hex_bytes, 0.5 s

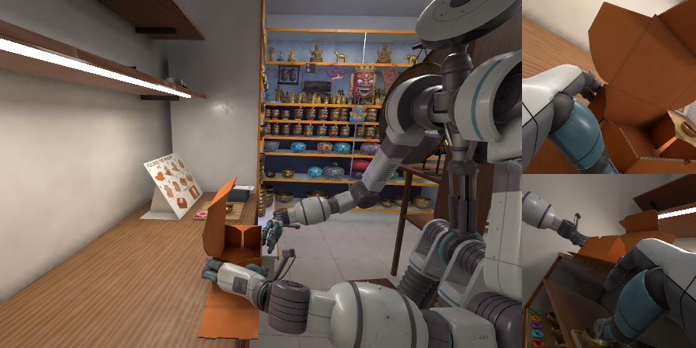R 50 552 1010, -30 59 -75, -23 -81 -54, 50, tips 21 23 153, 30 93 154, 6 93 155. L -58 425 649, -5 37 93, 100 8 2, 119, tips 19 22 147, 31 -139 145, 7 -137 151. Base. Camera 1316, 1 22 98, 100 -3 0

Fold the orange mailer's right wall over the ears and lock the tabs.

703B8D6D36C480F7FB94B800800800800800800800800800800800800800800800000800800800800800800800800800800800800
